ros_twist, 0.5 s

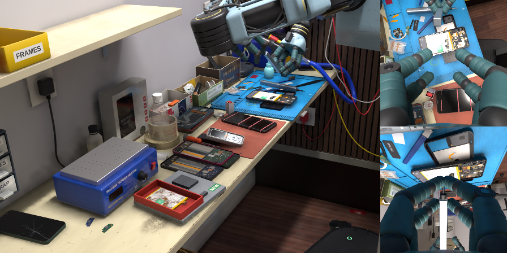R 428 -93 90, 0 64 -77, -100 1 0, 0, tips 18 -5 130, 19 6 130, -19 11 131, -19 -12 131. L 421 73 189, -1 -58 -82, -100 1 0, 29, tips 19 23 131, 19 -22 131, -19 -22 131, -19 22 131. Base. Camera -528 1255 645, 66 -62 -42, -70 -71 -5

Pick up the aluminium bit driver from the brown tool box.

right_twist: {linear: {x: 0.000, y: 0.000, z: 0.000}, angular: {x: 0.00, y: 0.00, z: 0.00}}
right_gripper: {position: 0.000}
right_thumb: {thumb_x: 0.000, thumb_y: 0.000, thumb_z: 0.000}
right_index: {index_x: 0.000, index_y: 0.000, index_z: 0.000}
right_middle: {middle_x: 0.000, middle_y: 0.000, middle_z: 0.000}
right_ring: {ring_x: 0.000, ring_y: 0.000, ring_z: 0.000}
left_twist: {linear: {x: 0.011, y: -0.049, z: -0.004}, angular: {x: 0.00, y: 0.00, z: 0.00}}
left_gripper: {position: 0.029}
left_thumb: {thumb_x: 0.000, thumb_y: 0.000, thumb_z: 0.000}
left_index: {index_x: 0.000, index_y: 0.000, index_z: 0.000}
left_middle: {middle_x: 0.000, middle_y: 0.000, middle_z: 0.000}
left_ring: {ring_x: 0.000, ring_y: 0.000, ring_z: 0.000}
cmd_vel: {linear: {x: 0.000, y: 0.000}, angular: {z: 0.000}}
